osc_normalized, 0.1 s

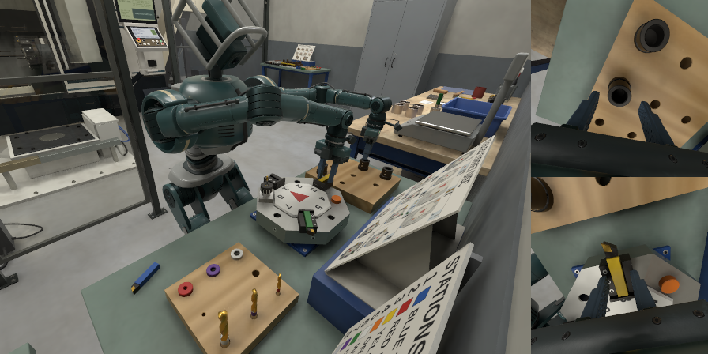R 420 132 919, -1 -12 -99, 99 -14 0, 33. L 471 435 918, 0 0 -100, 12 -99 0, 60. Base. Camera 687 -593 1350, -51 69 -51, 79 61 4

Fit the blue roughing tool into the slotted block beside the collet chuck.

[0.000, 0.000, 0.000, 0.000, 0.000, 0.000, 0.38, 0.000, 0.000, 0.000, 0.000, 0.000, 0.000, -0.09, 0.000, 0.000, 0.000]
